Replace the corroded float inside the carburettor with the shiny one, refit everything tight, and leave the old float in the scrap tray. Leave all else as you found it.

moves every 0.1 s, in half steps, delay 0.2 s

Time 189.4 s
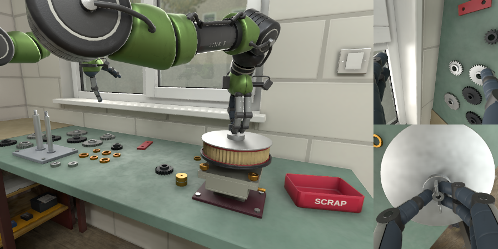C513 R534534387500600500513500401006t500489645i512511646m488513647e467486318 L413511481528572563468569435126t500575645i512426647m488426647e375485380

R497496496500414500500
R497496496500414500500
R497494496502432501500
R499494497502452501500m500492497
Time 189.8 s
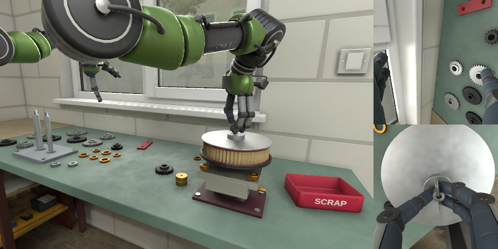C513 R534534387500600500540500408006t500489645i512512646m488513647e471486321 L413511481528572563468569435126t500575645i512426647m488426647e375485380

R499492497500468500500
R499492497500478500500
R498490499500482500500i500493497
R498488499500484500500
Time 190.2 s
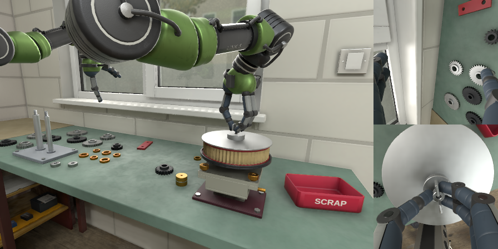C513 R534533387500600500569500428006t500489645i512512647m488513647e476486324 L413511481528572563468569435126t500575645i512426647m488426647e375485380

R498488499500484500500
R499484497500484500500i500494498
R499476497505490496500
R499468497507496492500
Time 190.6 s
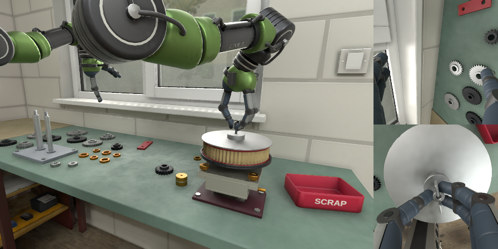C513 R534532387500600500575500434006t500489645i512511646m488513647e477486325 L413511481528572563468569435126t500575645i512426647m488426647e375485380

R503462504506506494500
R509464512500516500500
R526482531497536505500
R544502549496558507500
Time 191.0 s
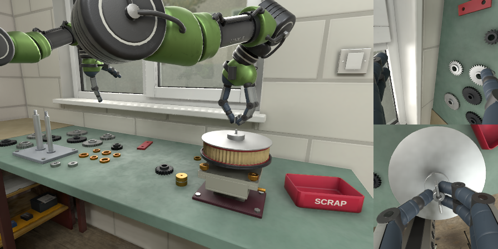C513 R534527387503600503577500436006t500489645i512512647m488513647e477486325 L413511481528572563468569435126t500575645i512426647m488426647e375485380

R558520564497576505500
R565530573498586504500i500493497m500491497
R567534578499590502500t500511495i500492497m500490496
R568538579500592500500t500512495i500491497m500489496
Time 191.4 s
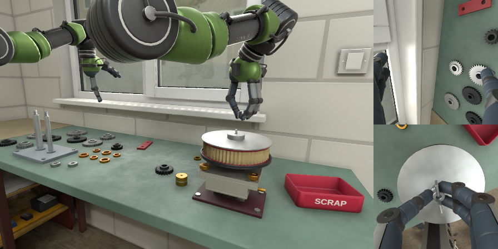C513 R541527395500600500552500415006t500489645i512512647m488513647e483485330 L413511481528572563468569435126t500575645i512426647m488426647e375485380

R567548578501594498500t500513494i500491496
R568560576502592496500
R563580572502584496500
R555598562502574496500
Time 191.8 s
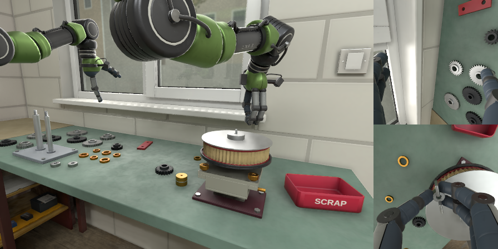C513 R551533407498600499509499400006t500489645i512511646m488513647e487484334 L413511481528572563468569435126t500575645i512426647m488426647e375485380

R538616546502554496500
R523628529502536496500
R509634512
R503632504501508498500t500512495i500492497m500488495
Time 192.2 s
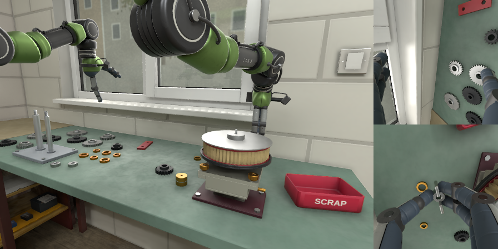C513 R561551419499600500463499407005t500490645i512511646m488513647e494480344 L413511481528572563468569435126t500575645i512426647m488426647e375485380

R499614497
R497592496
R497566496
R497544496
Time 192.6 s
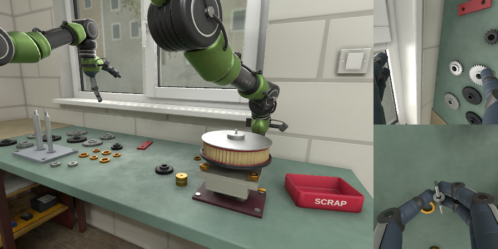C513 R562570420499600500458500409005t500490645i512511646m488513647e499478349 L413511481528572563468569435126t500575645i512426647m488426647e375485380

R497524496
Rt500508497i500495498m500491496
Rm500491497
Rt500509496i500494497m500490496
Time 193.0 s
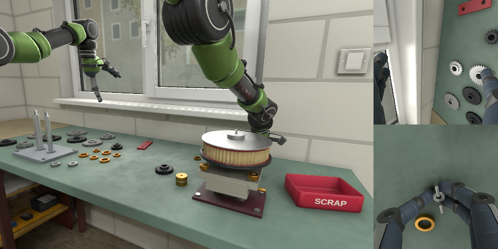C513 R562579420500600500458500409005t500490645i512511646m488513647e504474354 L413511481528572563468569435126t500575645i512426647m488426647e375485380

Rt500511496i500492497m500489496
Rt500512495i500491497m500488496
Rt500506498i500496499m500494498
Rt500499500i500501500m500499500
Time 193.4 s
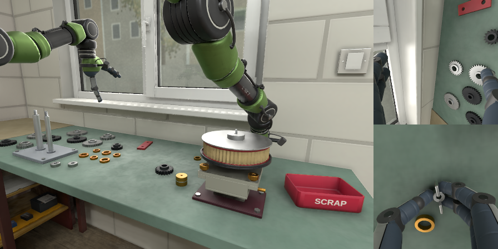C513 R562579420500600500458500409006t500490645i512511646m488513646e505474354 L413511481528572563468569435126t500575645i512426647m488426647e375485380

R497504496t500498500i500502500m500501500
R497502496t500497500i500503500m500503500
Rt500496500i500504500m500504500
R497500496t500490500i500509500m500509500
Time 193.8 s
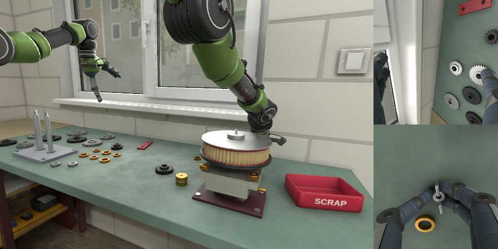C513 R562579420500600500458500409008t500488645i512513646m488514646e505474354 L413511481528572563468569435126t500575645i512426647m488426647e375485380

R497492496t500479500i500520500m500519500
R497480496t500468499i500530499m500530499
R496456498t500472499i500524499
R496424498t500489500i500510500m500510500
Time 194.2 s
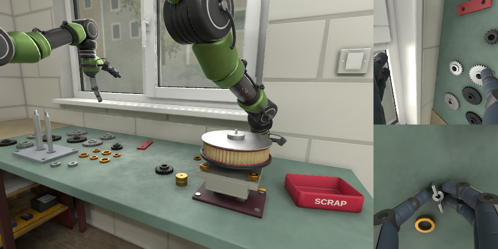C513 R562579420500600500458500409024t500480645i512520646m488521646e504474354 L413511481528572563468569435126t500575645i512426647m488426647e375485380

R496396498t500501501i500500501m500499501
R497376496
R497366496
R497362496500498500500
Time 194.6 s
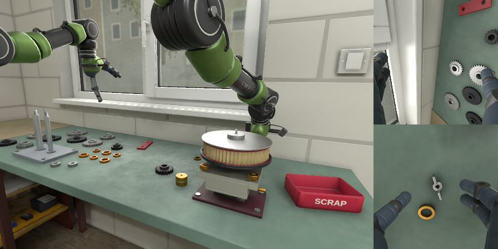C513 R562569420500600500458500409067t500457645i512541646m488542646e498478348 L413511481528572563468569435126t500575645i512426647m488426647e375485380

R491364488500492500500m500499500
R480368475500482500500
R462382456499470502500
R446400436499454502500
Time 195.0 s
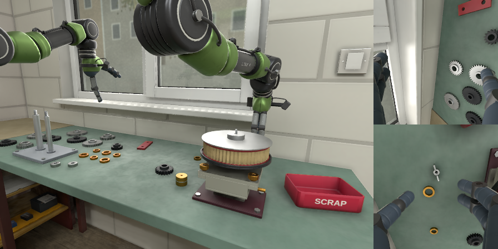C513 R562547419500600501459501409061t500460645i512539647m488539647e493481343 L413511481528572563468569435126t500575645i512426647m488426647e375485380

R431428418499440502500
R419454407500430500500
R413478402500424500500
R412492399500422500500
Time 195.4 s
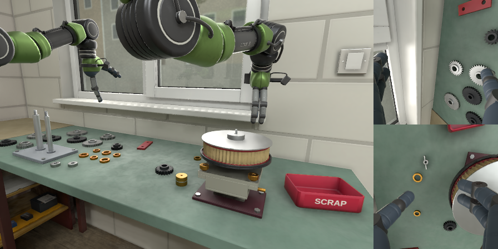C513 R555530410500600500480500402061t500460645i512539647m488539647e487484335 L413511481528572563468569435126t500575645i512426647m488426647e375485380

R419502407499428502500
R429510422499438502500
R449520444499454502500
R467528464499472502500
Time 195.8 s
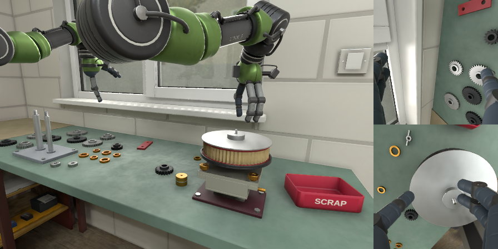C513 R541527394501600500523500403061t500460645i512539647m488539647e477486325 L413511481528572563468569435126t500575645i512426647m488426647e375485380

R483528481
R493518492
hold
hold
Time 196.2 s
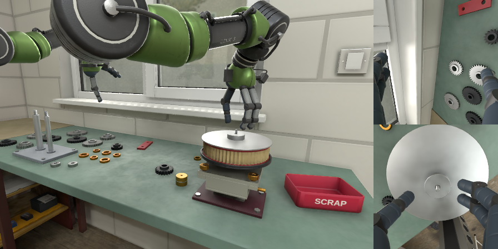C513 R534531387500600500542500409061t500460645i512539647m488539647e471486321 L413511481528572563468569435126t500575645i512426647m488426647e375485380

hold
hold
R499516497t500505500i500495500m500495500
R499532497
R499540497500498500500t500505500i500495500m500495500
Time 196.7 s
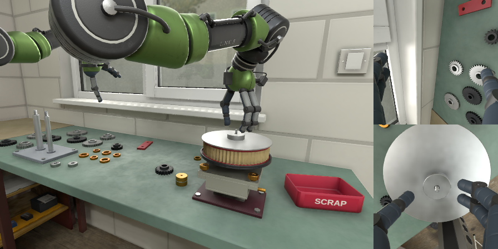C513 R534532386500600500542500409061t500460645i512539647m488539647e471486321 L413511481528572563468569435126t500575645i512426647m488426647e375485380

R499532497t500505500i500495500m500495500
R499520497t500505500i500495500m500495500
Rt500505500i500495500m500495500
Rt500505500i500494500m500494500
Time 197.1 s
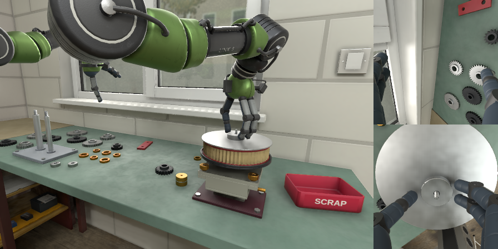C513 R534538386500600500543500410049t500466646i512533647m488533647e471486321 L413511481528572563468569435126t500575645i512426647m488426647e375485380

Rt500505500
Rt500501500i500495500m500494500
Ri500499500m500499500
R498502499t500509497i500493498m500493498
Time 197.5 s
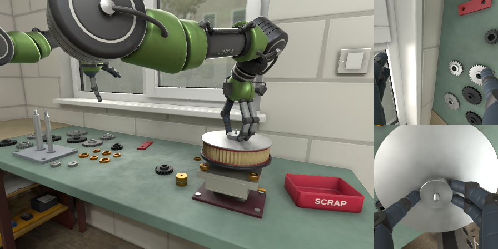C513 R534538386500600500543500410041t500470646i512528647m488528647e471486321 L413511481528572563468569435126t500575645i512426647m488426647e375485380

Rt500517494i500487496m500487496
Rt500523492i500483495m500482495
R498498499
R498486499
R498470499
R496442498
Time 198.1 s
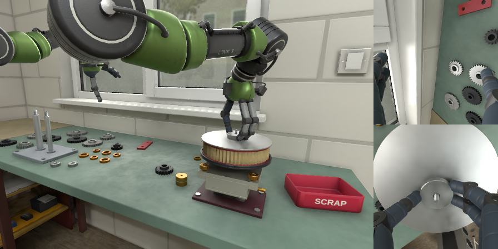C513 R534538386500600499543499410037t500473645i512527646m488527646e471486321 L413511481528572563468569435126t500575645i512426647m488426647e376485380

R491422500
R473428503
R451448510500498500500
R418480516500496500500
